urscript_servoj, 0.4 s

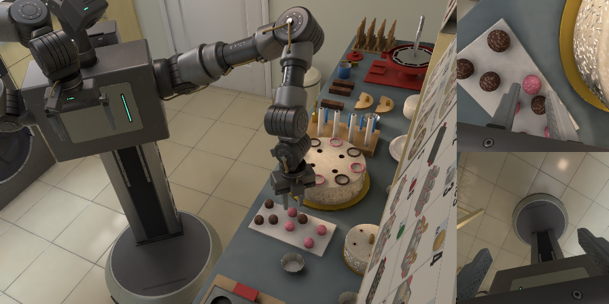R joints 155 5 -100 110 -54 58 -150, 317 0 1201, 0 0 -100, 0 -100 0, 110. L joints -44 126 20 112 -54 13 136, 439 476 896, 0 0 -100, 1 100 0, 33. Torso joints 673. Base. Camera 1135 226 1758, -74 10 -66, 22 97 -10
servoj([2.7018, 0.0806, -1.7534, 1.9255, -0.9349, 1.0043, -2.6236]) # right
rq_move(0) # right
servoj([-0.7618, 2.2044, 0.3556, 1.9607, -0.9382, 0.2257, 2.3787]) # left
rq_move(179) # left
set_torso([0.673])
set_base([0.000, 0.000, 0.0000])

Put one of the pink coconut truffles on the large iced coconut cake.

servoj([2.7016, 0.0799, -1.7539, 1.9246, -0.9351, 1.0045, -2.6243]) # right
servoj([-0.8206, 2.2053, 0.3611, 1.9509, -0.9029, 0.1913, 2.3815]) # left
set_base([0.000, 0.000, -0.0001])
